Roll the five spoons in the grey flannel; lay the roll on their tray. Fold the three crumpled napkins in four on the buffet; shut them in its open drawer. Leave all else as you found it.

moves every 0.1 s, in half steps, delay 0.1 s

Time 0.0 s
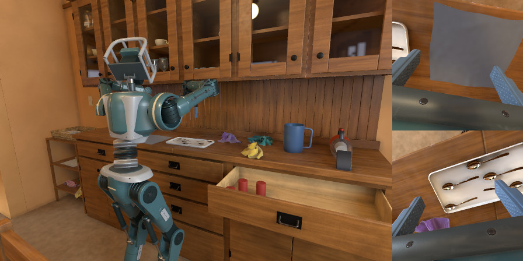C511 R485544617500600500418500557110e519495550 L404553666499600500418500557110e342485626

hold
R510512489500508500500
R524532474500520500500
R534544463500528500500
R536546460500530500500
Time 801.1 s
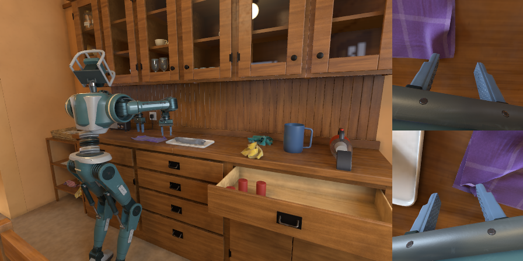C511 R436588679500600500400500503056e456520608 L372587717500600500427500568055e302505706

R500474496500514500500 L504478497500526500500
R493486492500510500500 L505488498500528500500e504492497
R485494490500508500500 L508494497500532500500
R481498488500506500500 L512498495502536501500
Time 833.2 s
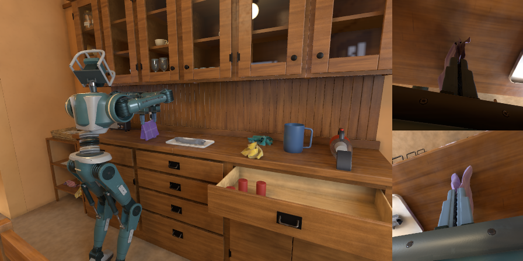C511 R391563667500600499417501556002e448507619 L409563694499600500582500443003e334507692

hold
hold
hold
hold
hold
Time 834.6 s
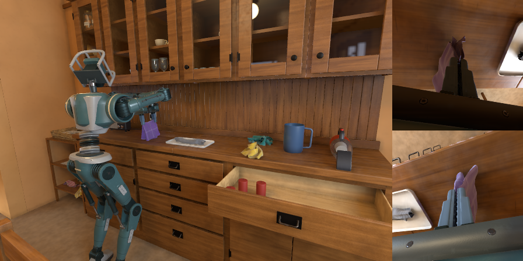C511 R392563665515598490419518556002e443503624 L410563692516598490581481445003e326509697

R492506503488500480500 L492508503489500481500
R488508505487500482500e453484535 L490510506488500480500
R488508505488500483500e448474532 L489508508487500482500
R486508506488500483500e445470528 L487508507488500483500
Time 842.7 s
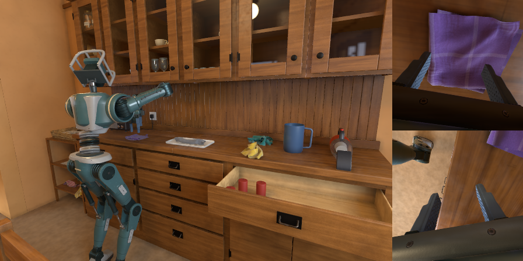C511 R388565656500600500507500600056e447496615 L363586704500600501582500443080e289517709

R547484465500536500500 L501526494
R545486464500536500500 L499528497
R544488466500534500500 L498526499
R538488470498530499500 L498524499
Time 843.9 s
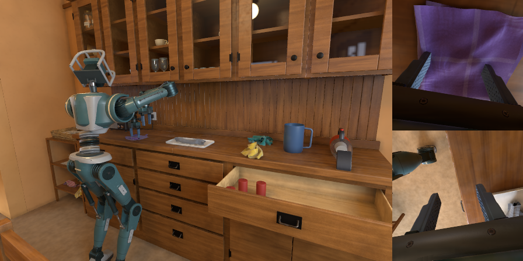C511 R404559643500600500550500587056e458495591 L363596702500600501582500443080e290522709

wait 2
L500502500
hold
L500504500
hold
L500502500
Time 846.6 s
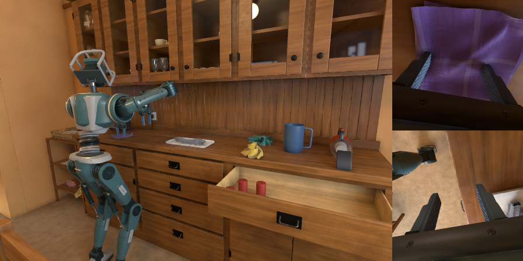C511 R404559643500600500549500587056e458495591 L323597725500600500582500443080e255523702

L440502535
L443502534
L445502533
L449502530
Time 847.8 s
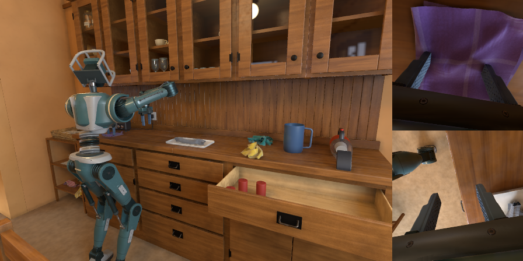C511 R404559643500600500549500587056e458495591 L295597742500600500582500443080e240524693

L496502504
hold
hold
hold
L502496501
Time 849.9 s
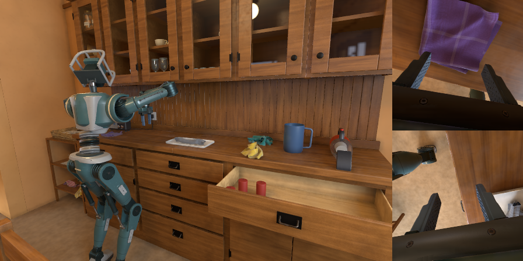C511 R404559643500600500549500587056e458495591 L297572738500600500591500459080e238519691

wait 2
B500497499
B500493497
B500487494
B500482492
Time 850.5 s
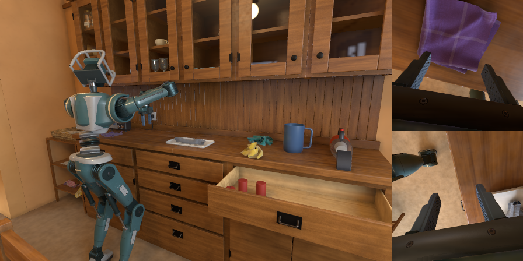C511 R405559642500600500550500587056e459495590 L298572737500600500591500458080e240519691

B499478490
B499474488
B499470486
B499467485
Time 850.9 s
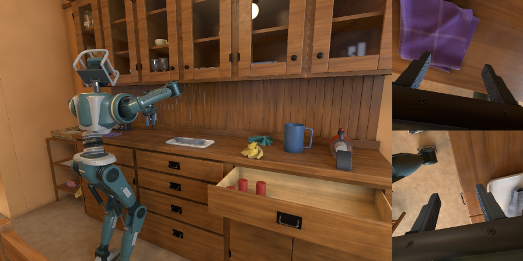C511 R415559635500600500552500585056e466495581 L310572733500600500590500456080e250519689

B499466484
B499465483
B499463483
B499463483
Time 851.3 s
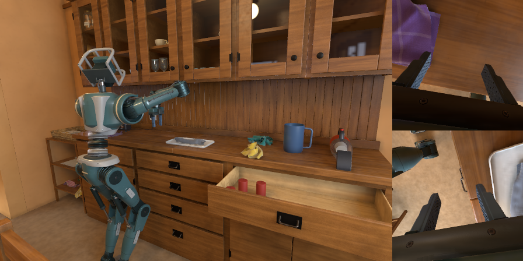C511 R429559623500600500556500583056e478495566 L330572726500600500587500451080e268519685

B499464484
B499466484
B499469485
B500472487
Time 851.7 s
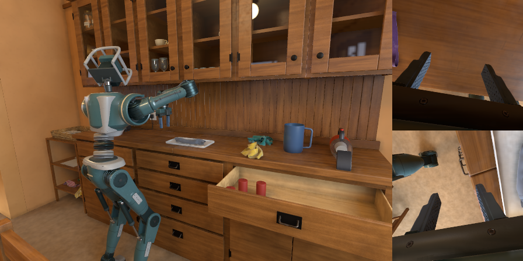C511 R444559609500600500560500580056e490495551 L350572718499600500585500447080e286519679

B500475489
B500479490
B499484492
B499489495
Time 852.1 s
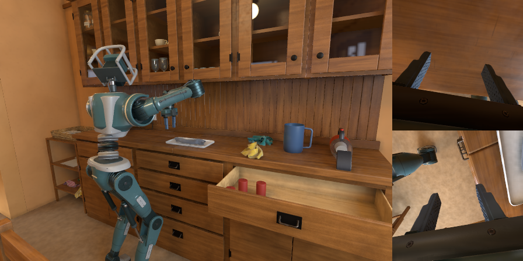C511 R455560600500600500563500577056e498495539 L364572711499600500583501444080e299519675

B500494497
B501497498
B502494495
B503488489
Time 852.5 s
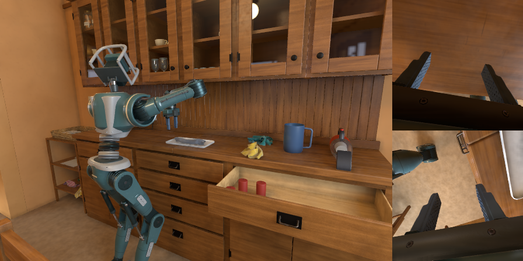C511 R457559597500600500564500577056e500495536 L369572709499600500582500443080e302519674

B504482481
B505476475
B507471471
B508468468
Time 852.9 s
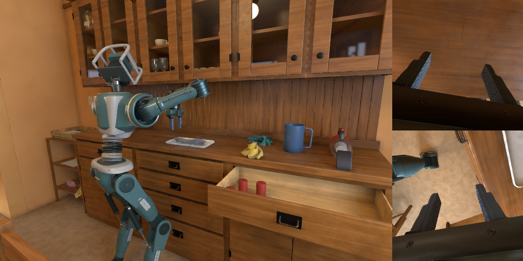C511 R465559589500600500568500573056e505495526 L383572706500600500579500439080e315519674

B508466466
B507465465
B507465465
B507467466
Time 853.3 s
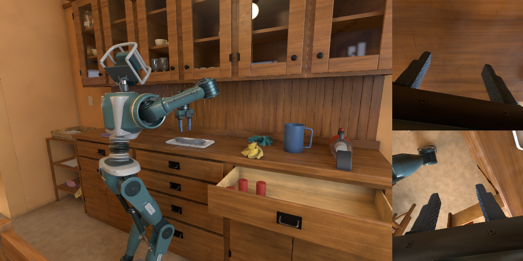C511 R481559573500600500575500566056e515495506 L411572697499600500573500431080e340519672

B507470469
B506474474
B505479479
B504485485
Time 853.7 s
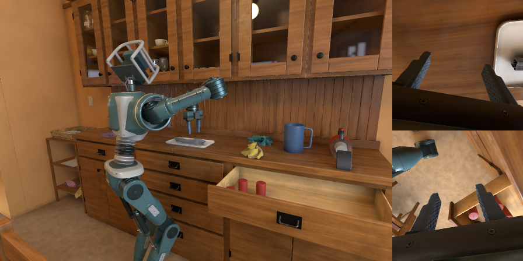C511 R494560556500600500581500559056e521495486 L436572687499600500566501425080e363519669

B502492491
B502497494
B504495487
B510488471
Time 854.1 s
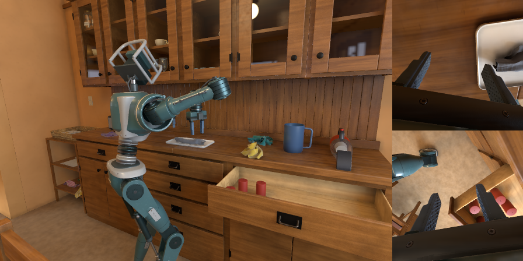C511 R498559550500600500583500556056e523495479 L444572683499600500563501422080e371519667

B515480454
B519474442
B521471435
B521470433
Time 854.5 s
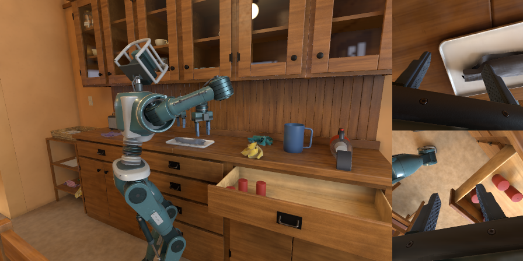C511 R508559536500600500589500545056e524495463 L471572674500600500553500415080e396519668

B520471436
B518475444
B514482457
B509489473
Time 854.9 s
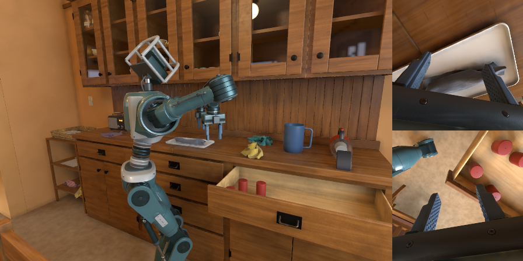C511 R520560511500600500596500527056e521495436 L510572654499600500536501407080e435519662

B503496489
hold
hold
hold
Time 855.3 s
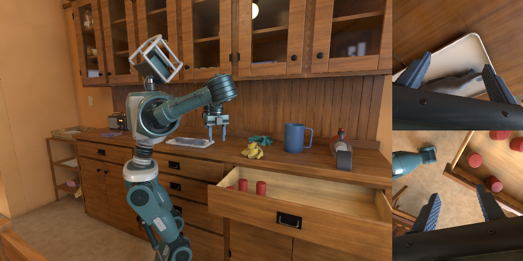C511 R522559504500600500597500523056e520495430 L519572648499600500531501405080e445519659

hold
hold
hold
R500500500500500500490 L500500500500500500476
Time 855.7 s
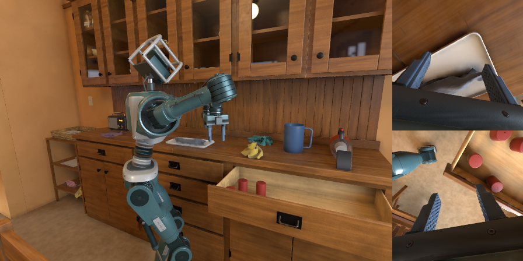C511 R522559505500600500597500523056e520495430 L518572648500600500531500405080e444519659

R505502503500502500500 L504500496500496500500
R511504505500504500500 L510500489500490500500
R520506510500506500500 L516502481500482500500
R527508513500508500500 L522502473500476500500
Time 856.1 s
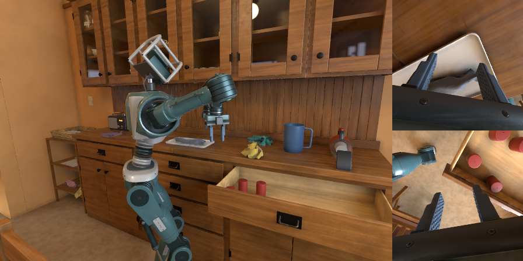C511 R523560505500600500598500521046e520495431 L519572647500600500535500406058e445519659

R536510518500510500500 L530502466500468500500
R539512520500512500500 L535502462500464500500
R540512522500512500500 L536504460500464500500
R540512522500512500500 L533502461500464500500
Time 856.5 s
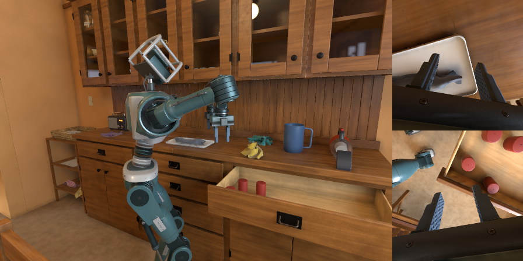C511 R530562509500600500599500514046e523496435 L525573640500600500555501416056e453518658

R541512521500512500500 L533502461498462499500
R541512521501512498500 L536502460498462499500
R541512521501512498500e512500526 L536502460500462500500
R541512521500512500500 L535502462500464500500
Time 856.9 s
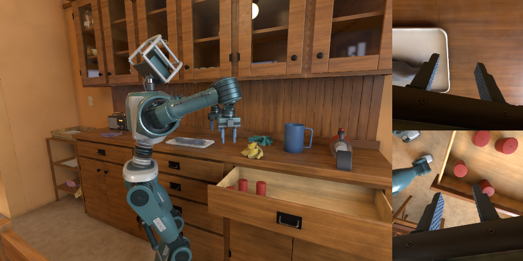C511 R539565513500600500600500505046e526498440 L533573631500600500576500435056e462519655

R540510522500512500500 L533504461500464500500e541492480
R540512522500514500500 L533504461500462500500
R541512521501514498500 L535502462500462500500
R541512521501512498500 L535502462500464500500
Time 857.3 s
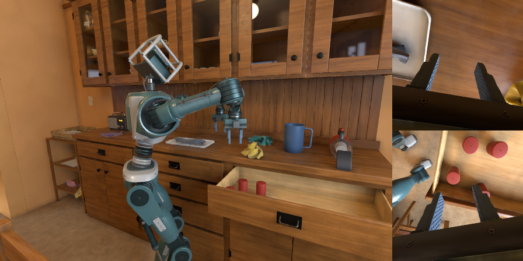C511 R548567518500600499600500495046e529499447 L540574623499600500591501458056e471517651

R540512522502512501500 L533502461500464500500
R538514522502512501500 L533504461500464500500
R538516523500512500500 L535506457501464498500
R535520524500512500500 L535510457501464498500
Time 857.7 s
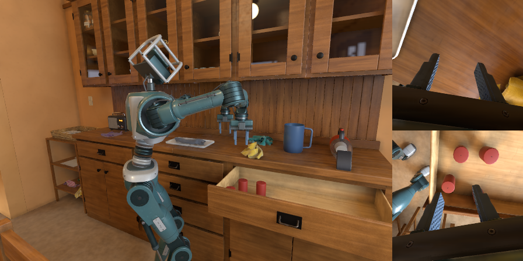C511 R557570523500600500599500486046e532501453 L548574614499600500599501485056e480518645

R533524528501512498500 L536516455498464499500
R532530530501512498500 L538518452498464499500e541504463
R532530530500512500500 L539518450500462500500e541500458
R532530530500514500500 L539518450500462500500
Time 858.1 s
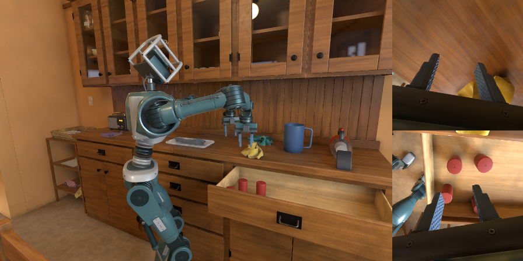C511 R564575528500600500597500477046e534505461 L556578604500600500599500512056e488519638

R532530530500514500500 L538520452500464500500
R532530530501512498500 L538520452500464500500
R532528530501512498500 L538518452500464500500
R531526527500512500500 L536518455500466500500
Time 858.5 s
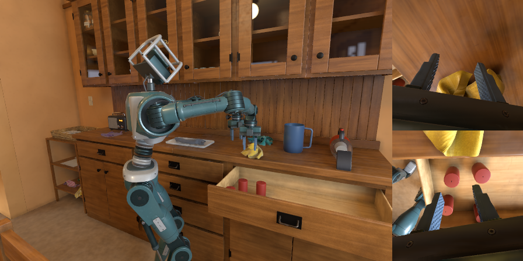C511 R571582535500600500595500467046e536510471 L564582593499600500592500539056e497521627

R524524523500510500500 L531516462499472497500
R520520519501508498500 L524512470499478497500
R513512513501506498500 L515506479500484500500
R509508509 L510504485500490500500
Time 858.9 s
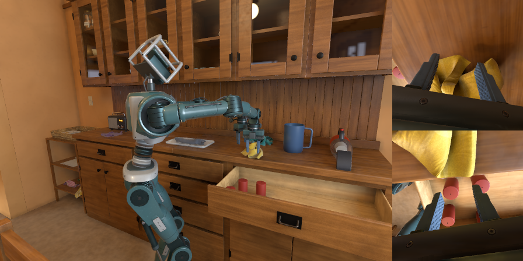C511 R577587540500600500592500460046e536515479 L570585585500600500581500559056e503523618

R504504504500502500500
hold
L499500502500500500500
L500500500
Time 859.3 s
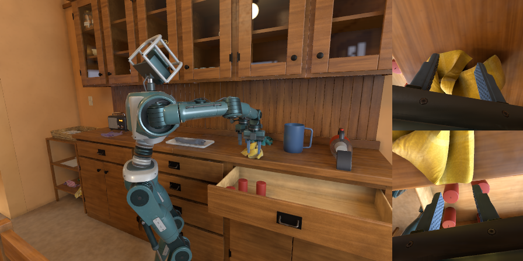C511 R578588541500600500591500458046e536516481 L572586583500600500578500562056e504524615

R502500501500500500497
R504502502500502500500 L501506498500496500500
R507504504500506500500 L503512495500492500500
R515508505500512500500 L504518491500486500500
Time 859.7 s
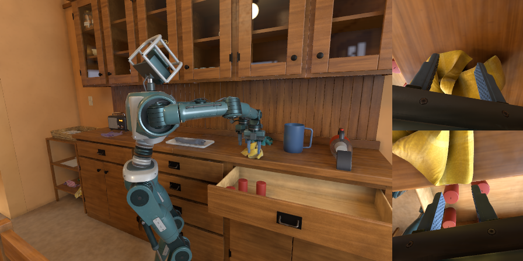C511 R578589541500600500590500457043e536517481 L572587583500600500577500564056e504524615

R520514510498516499500 L504524488500484500500
R514518507498514499500 L503526490500488500500
R507518504500508500500 L501524494500492500500
R504518502 L501522498e503504495
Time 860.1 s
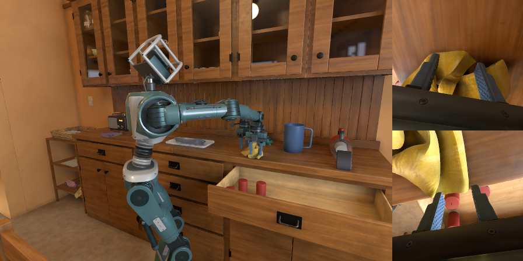C511 R582592543500600499586500449043e535519486 L573592581500600500570500571056e505527612

R502522501 L501522498
R502520501 L500518500
R502514501 L500514500
R500506500
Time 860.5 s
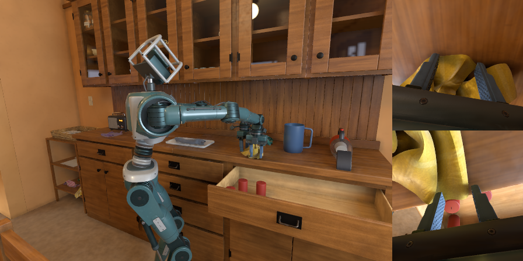C511 R582596543500600500586500448043e535522487 L573596580500600500570500572056e505528612

L500502500
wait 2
R500502500 L500502500
R500504500 L500504500
R500506500 L500506500
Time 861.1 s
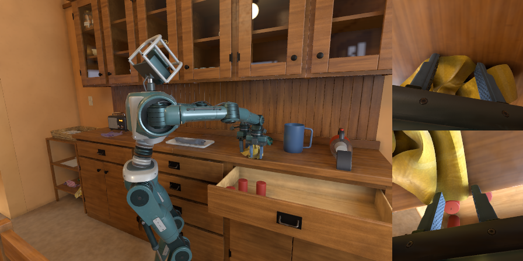C511 R582596543500600500586500448043e535523488 L573596581500600500570500572056e505529611

R500506500 L500506500
R500506500 L500506500
R500506500 L500506500
R500508500500500500496 L500506500500500500494
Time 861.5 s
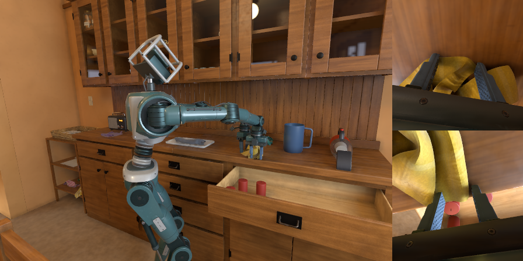C511 R582597543500600500586500448043e535523488 L573597581500600500570500572056e505529611

R500510500
L500506500500500500496
R500508500
hold
